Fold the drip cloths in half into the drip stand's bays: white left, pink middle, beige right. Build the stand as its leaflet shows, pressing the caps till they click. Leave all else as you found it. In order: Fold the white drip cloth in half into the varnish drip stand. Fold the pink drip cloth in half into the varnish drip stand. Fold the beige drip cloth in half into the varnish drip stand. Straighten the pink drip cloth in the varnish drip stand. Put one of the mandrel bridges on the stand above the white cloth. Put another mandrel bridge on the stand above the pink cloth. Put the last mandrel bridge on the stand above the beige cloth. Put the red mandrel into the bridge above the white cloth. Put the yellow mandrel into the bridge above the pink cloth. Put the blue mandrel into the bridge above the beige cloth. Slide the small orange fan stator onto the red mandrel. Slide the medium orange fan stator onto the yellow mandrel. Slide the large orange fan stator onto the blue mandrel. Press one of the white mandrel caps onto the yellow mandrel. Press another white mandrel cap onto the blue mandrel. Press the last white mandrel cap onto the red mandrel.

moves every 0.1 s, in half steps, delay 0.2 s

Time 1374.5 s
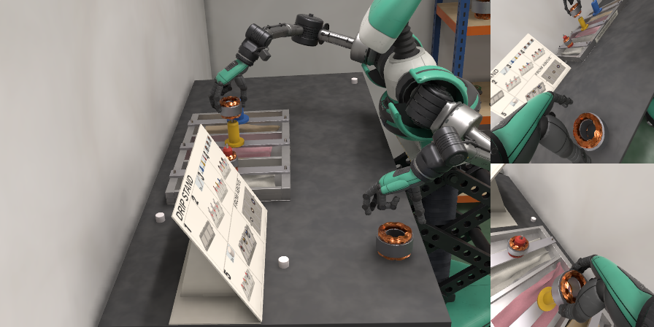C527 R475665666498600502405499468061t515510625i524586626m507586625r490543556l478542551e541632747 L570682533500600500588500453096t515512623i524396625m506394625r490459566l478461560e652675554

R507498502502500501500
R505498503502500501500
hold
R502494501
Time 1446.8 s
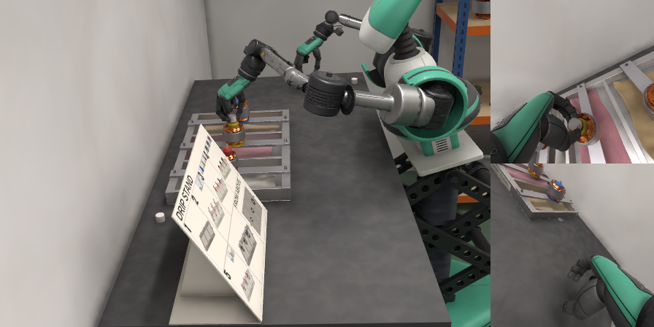C527 R544688797499600501405500467042t515518624i523576626m506576625r490540566l479539560e643661779 L475674667503600502598496520015t515469624i524438625m506439625r490457556l478458551e537632595

hold
hold
L500500498
L500502498
hold
L500504498
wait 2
L500506498
hold
L500508498
hold
L500510498500500498500
hold
L500510500
L500512500
hold
L500514498
hold
L500514498
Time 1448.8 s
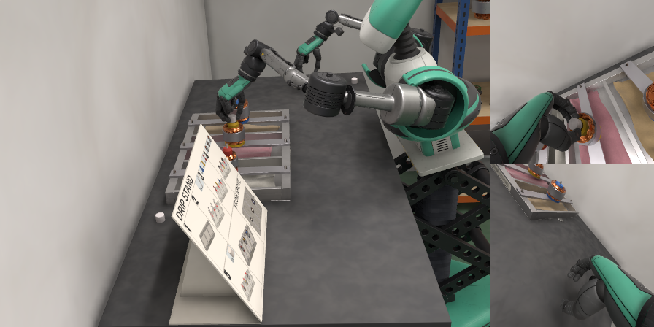C527 R545688797499600501405500467042t515518624i523576626m506576625r490540566l479539560e643661779 L475675667503600503598497520015t515469624i524439625m506439624r490457556l478458551e537632594

L500516498t503474490
hold
hold
L500512500
L500510500
L500508500
L500506500
hold
L500504500
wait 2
L500502498
hold
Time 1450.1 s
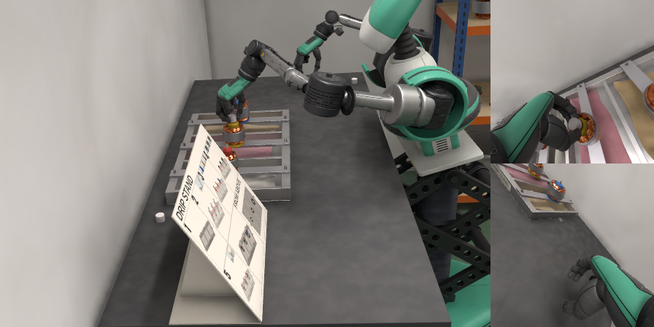C527 R544688797499600501405500467042t515518624i523576626m506576625r490540566l479539560e643661779 L475675667504600502598496520015t516469624i524439625m506439625r490457556l478458551e537632595

L500500500
hold
hold
Lt502481493i497510496m500507497
Lt502481494
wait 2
L500498498
hold
L500496498
hold
L500494500t502480493
Lt502477491i498513496m500509496
Lt503474490i498514496m500510496
Lt503473489i498515495m500511495
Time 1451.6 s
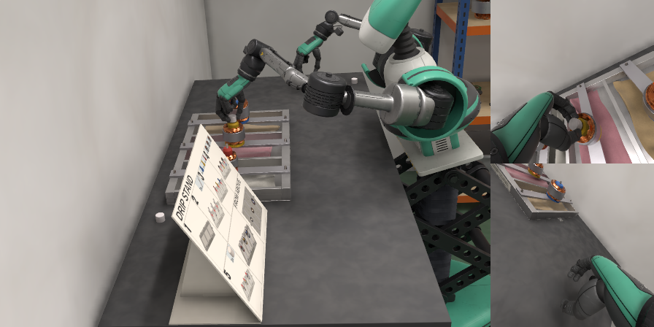C527 R544688797499600501405500467042t515518624i523576626m506576625r490540566l479539560e643661779 L475674667504600502598496520016t515469624i523438625m506439625r490457556l478458551e537632595

hold
Lm499511495
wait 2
L500498498
L500500498t502480493i498511496m500509496
Lt501493498i499504499m500503499
Lt500501500i500499500m500499500
Lt500501500i500499500m500498500
Lt500501500i500498500m500498500
Lt500501500i500498500m500497500
Lt500504500i500495500m500495500r500501501l500501501
Li500496500r500500503
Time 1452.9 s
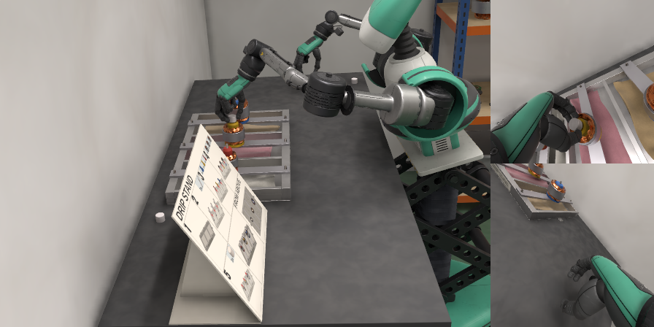C527 R544688797499600501405500467042t515518624i523576626m506576625r490540566l479539560e643661779 L475674667504600502598496520021t515472624i523435626m506436625r490457556l478458551e537632595

Lt500502500i500498500r500501505l501502505
Lr500503505l501501503
Lt500502500i500498500m500497500r500502505l501501506
Lt500505500i500495500m500495500r500501504
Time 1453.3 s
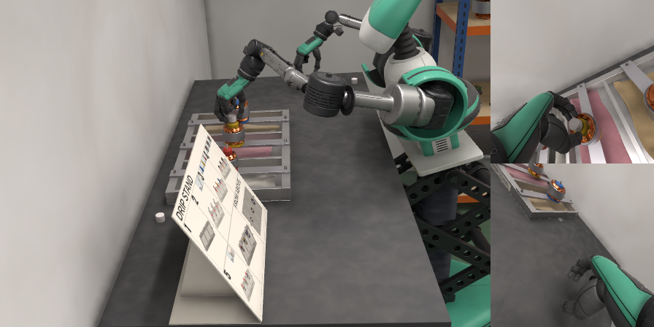C527 R544688797499600501405500467042t515518624i523576626m506576625r490540566l479539560e643661779 L475674667504600502598496520028t515475624i523432626m506432625r490459561l478460555e537632595

Ll500501504
Lr500500502
hold
Lr500500501l501500500
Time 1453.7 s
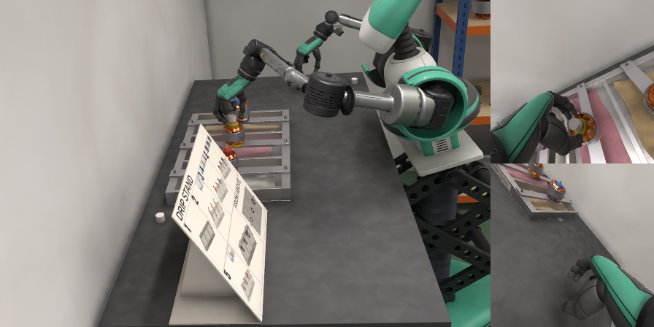C527 R544688797499600501405500467042t515518624i523576626m506576625r490540566l479539560e643661779 L475674667504600502598496520037t515479624i523427626m506427625r490460565l478461559e537632595

Lt500501500i500499500m500499500
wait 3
L502478500
L503458497
L510448483499496502500
L518452464497490503500
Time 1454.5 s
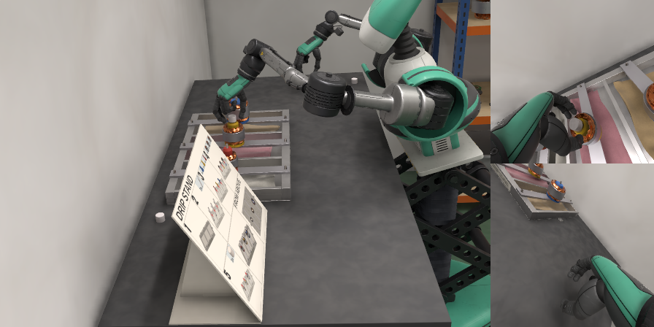C527 R544688797499600501405500467042t515518624i523576626m506576625r490540566l479539560e643661779 L475673667504600502598496520039t515480624i524426626m506426625r490460566l479461559e537631595

L526464440497488503500e519476452
L532482422499488502500e524486432
L533492413499490502500e528496423
L535496412498490500500e530504424
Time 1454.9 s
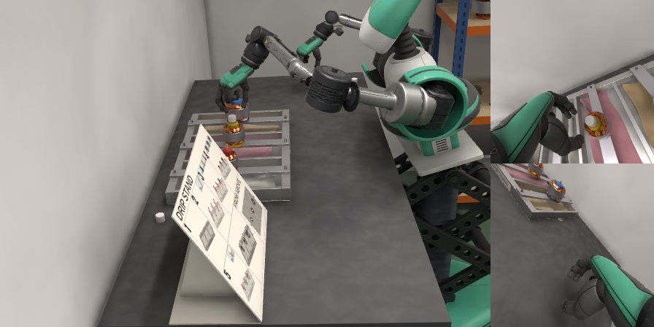C527 R544688797499600501405500467042t515518624i523576626m506576625r490540566l479539560e643661779 L478663660502600501597498525039t515480624i524426626m506426625r490460566l479461559e540627589

L536498416498488500500e534502429
L539498418498488499500
L541496417500490498500
L545500416500490498500
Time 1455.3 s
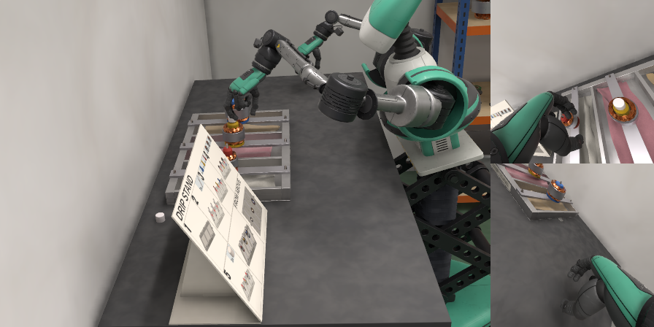C527 R544688797499600501405500467042t515518624i523576626m506576625r490540566l479539560e643661780 L487662639499600500594501534039t515480624i524426626m506426625r490460566l479461559e549627569

L543500417500490498500
L543498419500490498500
L543498419500490498500e556510446
L543500419498488499500e561510447
